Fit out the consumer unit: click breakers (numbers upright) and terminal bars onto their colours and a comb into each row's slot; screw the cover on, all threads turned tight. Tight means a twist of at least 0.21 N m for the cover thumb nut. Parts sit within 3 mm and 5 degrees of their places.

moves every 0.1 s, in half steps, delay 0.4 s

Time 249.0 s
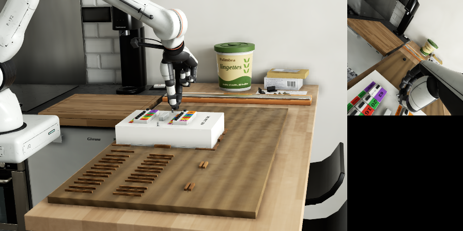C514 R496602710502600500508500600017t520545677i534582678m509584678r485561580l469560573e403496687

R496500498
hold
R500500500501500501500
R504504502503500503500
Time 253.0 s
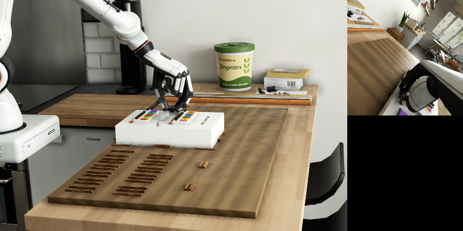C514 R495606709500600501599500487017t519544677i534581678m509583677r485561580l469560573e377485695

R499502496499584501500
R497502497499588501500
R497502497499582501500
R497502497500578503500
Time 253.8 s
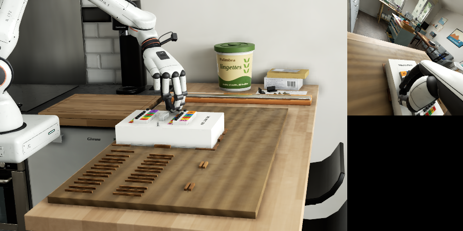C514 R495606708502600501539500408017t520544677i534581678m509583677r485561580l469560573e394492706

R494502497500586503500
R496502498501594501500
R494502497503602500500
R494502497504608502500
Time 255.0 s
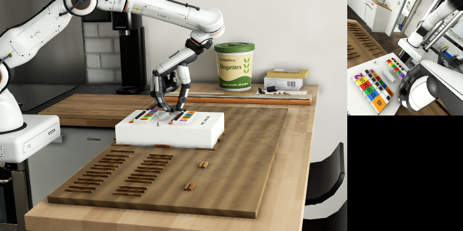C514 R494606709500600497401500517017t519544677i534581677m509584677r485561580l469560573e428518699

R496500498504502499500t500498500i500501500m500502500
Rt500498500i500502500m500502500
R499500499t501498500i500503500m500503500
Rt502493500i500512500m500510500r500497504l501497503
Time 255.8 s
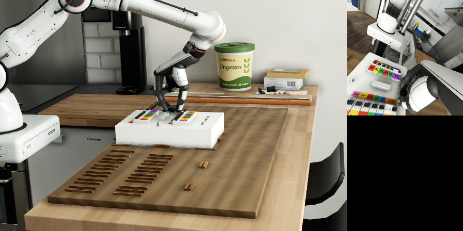C514 R494607708499600499415500553024t519540677i534584678m509587677r485561580l469560573e426516694

R498500504499406501500t500502500r500500503l501500502
R496500504499400501500r500500503l500500502
R494498503499394501500r500500503l500500502
R494496500499390501500r500500503l500500502
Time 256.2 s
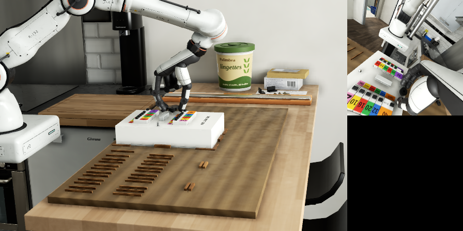C514 R495606708500600500405500530038t521536677i534594678m509596678r486558588l469556580e428518697

R494496500497390500500l501500502
R496496501497390500500
R496496501497392500500l501499501
R494496500497398500500
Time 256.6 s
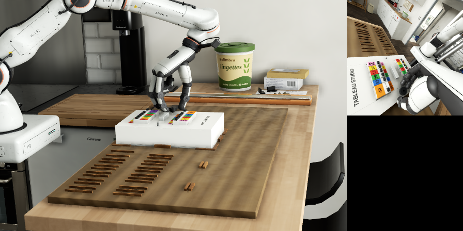C514 R495606709500600501415501447036t521538677i534595678m509595678r486557592l469556582e422513709

R494496500500404500500
R494498500500408500500
R494498497500408497500
R494496497501408499500
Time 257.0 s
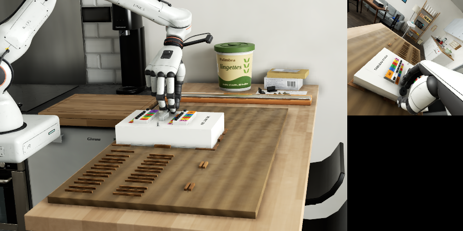C514 R495607709500600501472501404036t521538677i534595678m509595678r486557594l470556584e409502711

R494496497501406499500
R496498498501410499500
R494498500501418499500
R496496498503430497500
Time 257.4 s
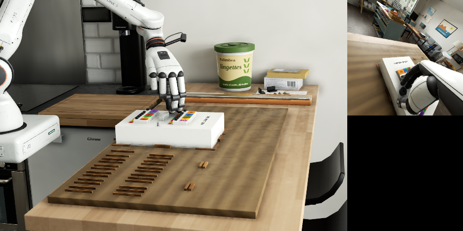C514 R494607708499600500542500409036t521538677i534595678m509595678r486557594l470555584e392491705

R497498497503444497500
R499498496501456499500
R497498497501466499500
R497498497503472500500
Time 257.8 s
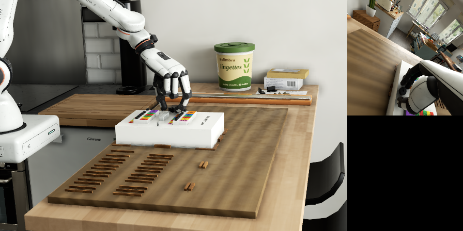C514 R494606708499600499590501456035t521538677i534595678m509594677r486557594l470555584e379486698

R500498497503474500500
R500496497501476499500
R499498496501478499500
R497498497501478499500
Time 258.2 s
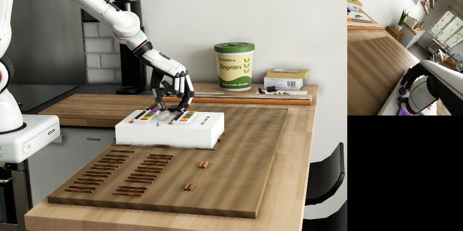C514 R494607708499600499600501493036t521538677i534595678m509595678r486557594l470555584e376485694

R499500499500476500500
R499500499501474501500
R499498499501472501500
R499496499501468499500
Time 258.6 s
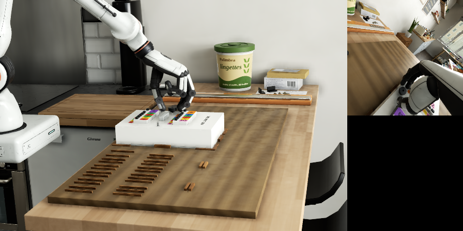C514 R494606708500600500600500509036t521538677i534595678m509595678r486557594l470555584e376485693

R499498499501462499500
R499500499501456501500
R500498497501450501500
R500498497501438501500
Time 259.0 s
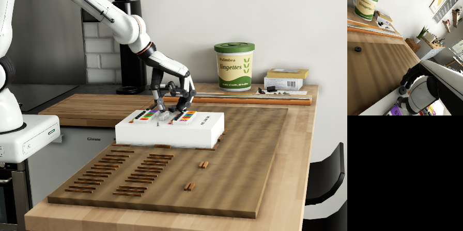C514 R494606708499600500596501529036t521538677i534595678m509595678r486557594l470555584e378485692

R499500499501426501500
R500500497501418501500
R500500497501408501500
R497500497501400504500
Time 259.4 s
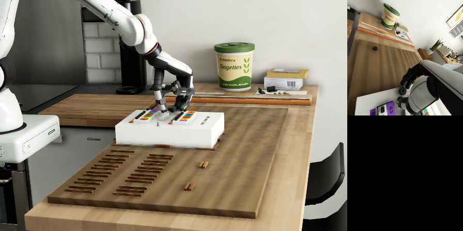C514 R495606708500600499581501558036t521538677i534595678m509595678r486557594l470555584e384487690

R497502497501398504500
R499502499501402504500t500504500i500497500m500497500
R497504500498416504500t500505500i500496500m500496500
R497504500497436506500t500505500m500496500
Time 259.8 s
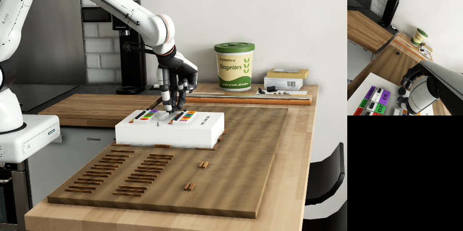C514 R495606708502600499531500595036t521538677i534595678m509595678r486557594l470555584e399494687

R499500499497466506500t500505500i500496500m500496500
R497500497t500504500i500496500m500496500
Rt500504500m500496500
Rt500505500i500496500m500496500
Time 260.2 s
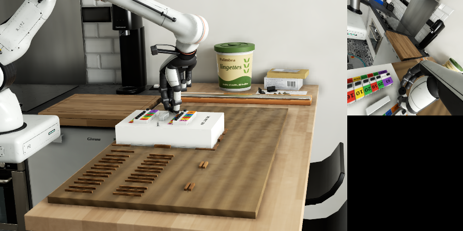C514 R496606708502600501460500592031t521541677i534592678m509593678r486557594l470555584e416506687

Rt500500499i500496500m500501500
Rt500502499i499500500m500499500
R497500497500522500500t501508498i499498499m500497499r500500498l500501498
R497498497500552500500t501512497i499497498m500494498r500500496l501500496
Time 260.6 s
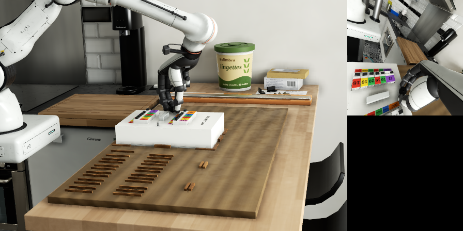C514 R495606708500600500447500585022t521545677i534588678m509588678r486557594l470555584e420509689

R496496496500578497500t501512497i499495498r500500496l501501496
R494496497500596497500t502512497i499494499m500494498r500500496l501501496
R494496497500602497500t502513496i499493498m500494497r500500496l501501496
R496496498502602496500r500501496
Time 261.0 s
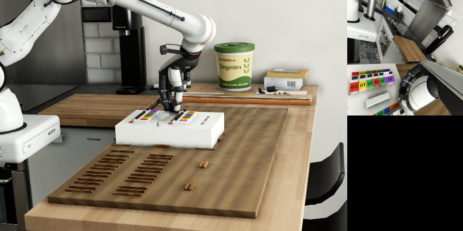C514 R495607708499600499457500591019t521547676i534588678m509587678r486557593l470556583e419508688

R496496498500598494500r500501496l500501497
R496496498499590496500t502514496m499495498r500501496l500501497
R496496498499580496500
R496494498499568496500r500501496l500501497
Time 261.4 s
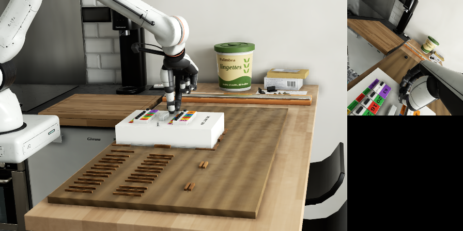C514 R495607708498600500535501594017t521548676i534586677m509586677r486557587l470557578e400494687

R497496500497558497500
R497496500497546497500
R497496500497540497500i498493498r499502498l500501499
R499496499497534497500
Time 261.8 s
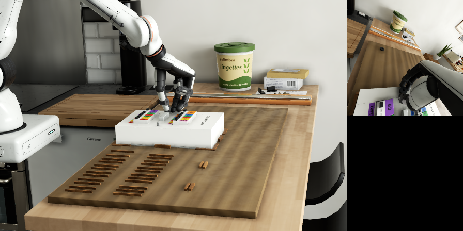C514 R494607708498600501583501556017t521549676i534587677m508586677r486558582l470558574e384487690

R499496499499530499500
R499496499499526499500
R499496499499524499500
R499496499500522500500
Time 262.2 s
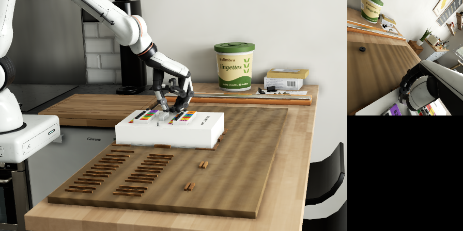C514 R494607708499600501596501526017t521549676i534587678m508586677r486560580l469559572e378485692

R499496499500524500500
R499496499500524500500
R499496499500524500500
R500496500500528500500
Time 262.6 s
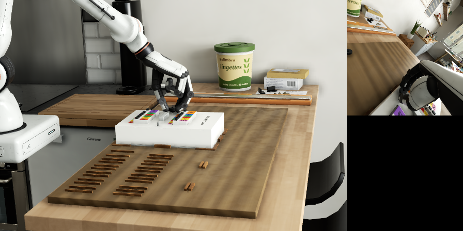C514 R494607708500600500600500510017t521549676i534587678m508586677r486560580l469560572e377485693

R499496499499530499500
R499496499497534500500
R500496500499542501500
R500496500500550500500
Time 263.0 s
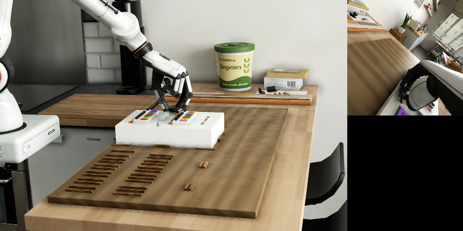C514 R494607708499600501600501491017t521549676i534587678m508586677r486560580l469560572e376485694

R499496499499564499500
R500496500497580500500
R500496500497586500500
R500496500499582501500
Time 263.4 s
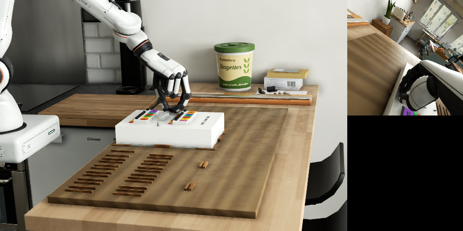C514 R494607708500600501591501458017t520548676i534587678m508586677r486560579l469560572e378486697

R499496499499580501500t504513496r500501500
R500496497499576501500
R500498497500576503500
R499498499500578503500
